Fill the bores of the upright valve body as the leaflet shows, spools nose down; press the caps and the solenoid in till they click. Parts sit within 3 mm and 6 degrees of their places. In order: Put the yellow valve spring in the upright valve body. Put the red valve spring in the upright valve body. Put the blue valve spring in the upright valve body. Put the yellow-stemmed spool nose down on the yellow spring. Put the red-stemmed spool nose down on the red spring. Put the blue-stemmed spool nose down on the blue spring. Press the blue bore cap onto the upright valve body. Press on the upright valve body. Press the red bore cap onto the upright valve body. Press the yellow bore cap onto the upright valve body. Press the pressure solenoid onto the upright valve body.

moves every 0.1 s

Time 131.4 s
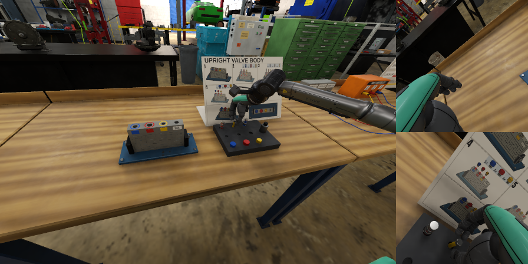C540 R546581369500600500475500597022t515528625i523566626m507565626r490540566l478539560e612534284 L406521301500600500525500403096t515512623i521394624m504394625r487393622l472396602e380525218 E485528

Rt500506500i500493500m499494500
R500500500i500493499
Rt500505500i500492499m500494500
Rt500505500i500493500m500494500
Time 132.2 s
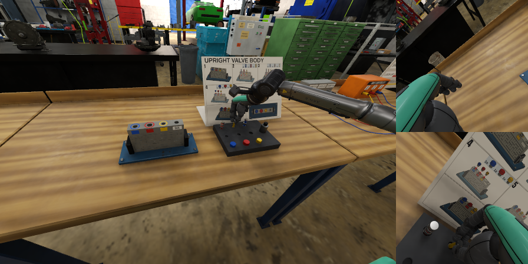C540 R546581369500600500475500597004t515536625i523554626m506556626r490540566l479539559e612534284 L406522301500600500525500403096t515512623i521394624m504394625r487393622l472396602e380525217 E485528

Rt501516495i499494497m500493497
Rr500500497l501500497
Ri498493497m499492496r500500497l501501497
Rm499491496
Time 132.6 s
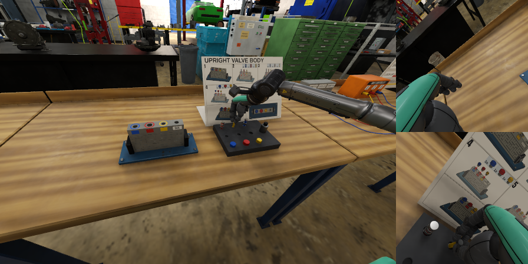C540 R546581369500600500475500597002t515537624i524553625m506556625r490540561l479539555e612534284 L406521301500600500525500403096t515512623i521394624m504394625r487393622l472396602e380525217 E485528

Rr500500497l500500498
Rr500501497l500500498
hold
R500498500
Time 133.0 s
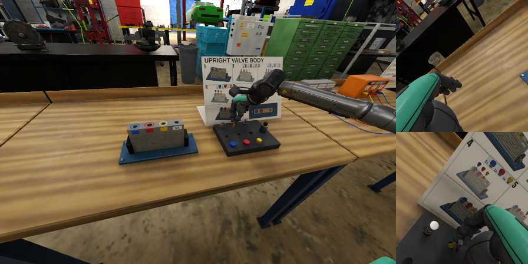C540 R546581369500600500475500597002t515537624i523553625m506555625r490541558l479540553e612534284 L406521301500600500525500403096t515512623i521394624m504394625r487393622l472396602e380525217 E485528

R500493500r500501498l500501499
R499485500
R496472498
R491462495t502514495r499501499l500501499
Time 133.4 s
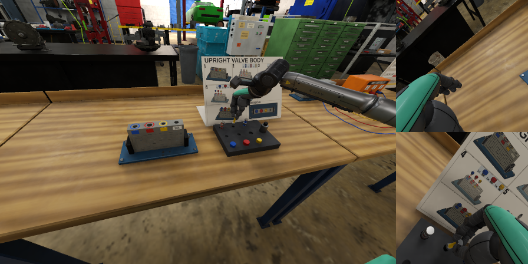C540 R545572369500600500475500597002t515537624i523553625m506555625r490542557l479541552e612532285 L406521301500600500525500403096t515512623i521394624m504394625r487393622l472396602e379525217 E485528

R480458491
R468461487
R460467483
R455473481
